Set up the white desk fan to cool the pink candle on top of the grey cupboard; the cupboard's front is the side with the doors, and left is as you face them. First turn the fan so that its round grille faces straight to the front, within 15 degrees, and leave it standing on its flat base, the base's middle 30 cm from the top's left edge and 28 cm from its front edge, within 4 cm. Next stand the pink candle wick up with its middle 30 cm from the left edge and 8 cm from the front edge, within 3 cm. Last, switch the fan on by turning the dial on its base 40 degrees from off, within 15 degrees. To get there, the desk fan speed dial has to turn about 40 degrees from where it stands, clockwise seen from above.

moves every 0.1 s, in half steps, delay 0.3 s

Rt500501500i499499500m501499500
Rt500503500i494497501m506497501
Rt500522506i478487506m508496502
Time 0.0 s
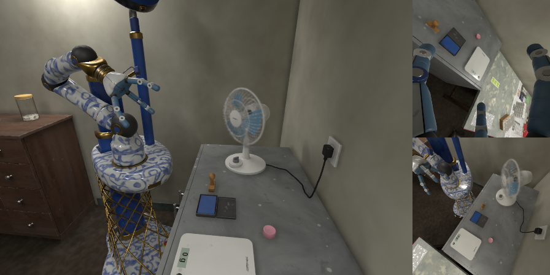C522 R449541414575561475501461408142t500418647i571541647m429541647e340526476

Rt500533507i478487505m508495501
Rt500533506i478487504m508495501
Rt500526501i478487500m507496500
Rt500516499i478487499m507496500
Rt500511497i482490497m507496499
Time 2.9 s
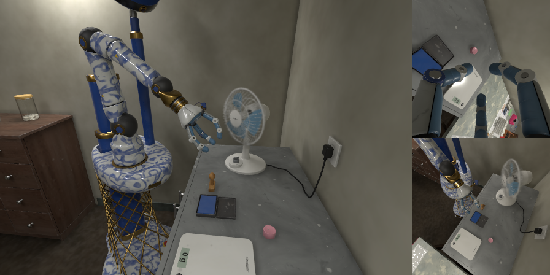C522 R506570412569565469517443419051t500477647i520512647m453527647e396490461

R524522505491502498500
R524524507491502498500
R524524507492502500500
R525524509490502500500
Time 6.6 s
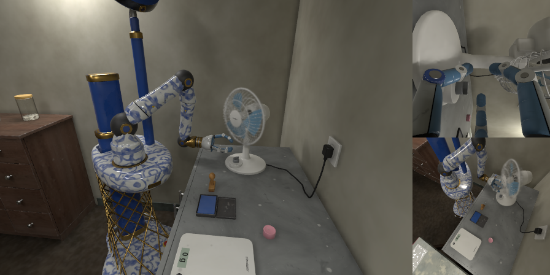C522 R530614496598505479494413450051t500477647i520512647m453527647e473530500

R535500492
R529500493
R527500494
R525500494
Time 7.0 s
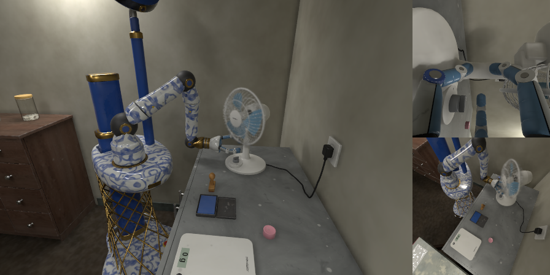C522 R540614494598505479494413450051t500477647i520512647m453527647e475531497

R523500495
R516502496
hold
hold
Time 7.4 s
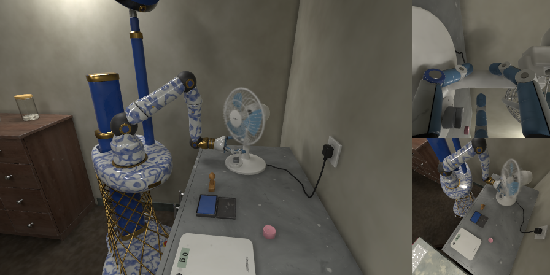C522 R547614493598505480494413450051t500477647i520512647m453527647e476532494

hold
R497500505
R496500509
R495498507
hold
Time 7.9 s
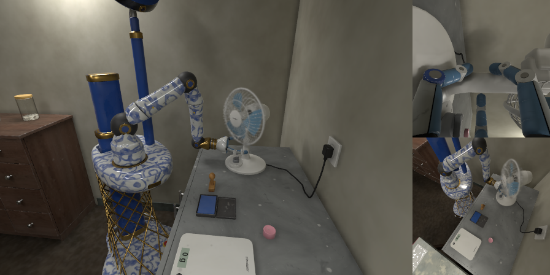C522 R548615492598505480494414450051t500477647i520512647m453527647e477532494

hold
R500500500
Rt500503500i497498500m502499500
Rt500505500i495497500m504498500
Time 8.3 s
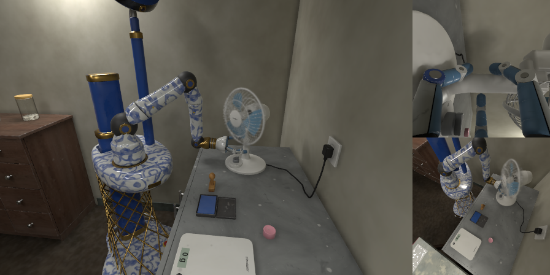C522 R547615493598505480494414450051t500477647i520512647m453527647e476532495

Rt500505500
Rt500505500i495497500m504498500
Rt500505500i495497500m504498500
Rt500505500i495497500m504498500
Rt500505500i495497500m504497500
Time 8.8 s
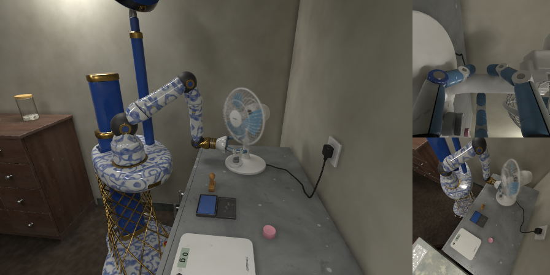C522 R547615494598505480494414450042t500482647i515509647m456525647e476532495

Rt500505500i495497500m504497500
Rt500505500i495497500m504497500
Rt500505500i495497500m505498500
Rt500505500i495497499m505498500
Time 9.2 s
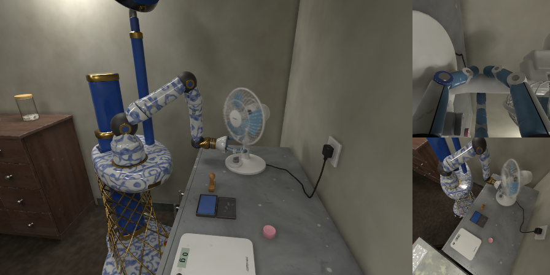C522 R547615493598505480494414450030t500488647i510506647m461523647e476532495

Rt500506496i491495494m508496498
Rt500518488i476486481m525485491
Rt500528478i465480464m540477479
Rt500528479i465479463m541477478
Rt500522485i470483473m533481485
